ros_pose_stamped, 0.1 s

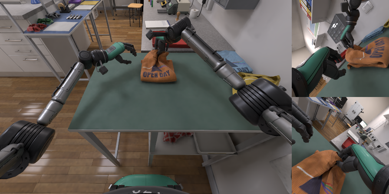R 712 -71 974, 19 4 -98, 95 23 20, 0, tips 17 44 122, 26 53 125, 4 55 125, -13 48 122, -28 50 109. L 669 74 968, 43 -56 -70, -43 56 -71, 30, tips 15 -24 124, 21 -69 125, 4 -70 125, -12 -70 121, -27 -72 109. Base. Head 0 45. Camera 125 0 1314, 63 0 -78, 0 -100 0
right_pose: {position: {x: 0.7118, y: -0.0711, z: 0.9736}, orientation: {x: 0.614, y: 0.783, z: 0.077, w: 0.063}}
right_gripper: {position: 0.0000}
right_thumb: {thumb_x: 0.0173, thumb_y: 0.0437, thumb_z: 0.1221}
right_index: {index_x: 0.0263, index_y: 0.0532, index_z: 0.1254}
right_middle: {middle_x: 0.0038, middle_y: 0.0549, middle_z: 0.1253}
right_ring: {ring_x: -0.0127, ring_y: 0.0484, ring_z: 0.1219}
right_little: {little_x: -0.0279, little_y: 0.0497, little_z: 0.1089}
left_pose: {position: {x: 0.6694, y: 0.0738, z: 0.9680}, orientation: {x: -0.299, y: 0.873, z: -0.364, w: 0.123}}
left_gripper: {position: 0.0300}
left_thumb: {thumb_x: 0.0152, thumb_y: -0.0244, thumb_z: 0.1242}
left_index: {index_x: 0.0209, index_y: -0.0692, index_z: 0.1249}
left_middle: {middle_x: 0.0040, middle_y: -0.0697, middle_z: 0.1250}
left_ring: {ring_x: -0.0124, ring_y: -0.0698, ring_z: 0.1214}
left_little: {little_x: -0.0275, little_y: -0.0715, little_z: 0.1094}
base: {forward: 0.0000, left: 0.0000, turn_left: 0.000}
head: {pan: 0.000, tilt: 0.785}

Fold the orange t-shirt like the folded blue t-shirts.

right_pose: {position: {x: 0.7181, y: -0.0698, z: 0.9615}, orientation: {x: 0.613, y: 0.782, z: 0.091, w: 0.074}}
right_thumb: {thumb_x: 0.0188, thumb_y: 0.0663, thumb_z: 0.1108}
right_index: {index_x: 0.0198, index_y: 0.0367, index_z: 0.1178}
right_middle: {middle_x: 0.0045, middle_y: 0.0463, middle_z: 0.1209}
right_ring: {ring_x: -0.0127, ring_y: 0.0492, ring_z: 0.1219}
left_pose: {position: {x: 0.6693, y: 0.0738, z: 0.9682}, orientation: {x: -0.299, y: 0.873, z: -0.364, w: 0.123}}
left_gripper: {position: 0.0298}
left_thumb: {thumb_x: 0.0151, thumb_y: -0.0246, thumb_z: 0.1242}
left_index: {index_x: 0.0209, index_y: -0.0699, index_z: 0.1250}
left_middle: {middle_x: 0.0038, middle_y: -0.0702, middle_z: 0.1252}
left_ring: {ring_x: -0.0124, ring_y: -0.0702, ring_z: 0.1212}
left_little: {little_x: -0.0280, little_y: -0.0714, little_z: 0.1094}
base: {forward: 0.0001, left: -0.0001, turn_left: 0.000}
head: {pan: 0.000, tilt: 0.784}
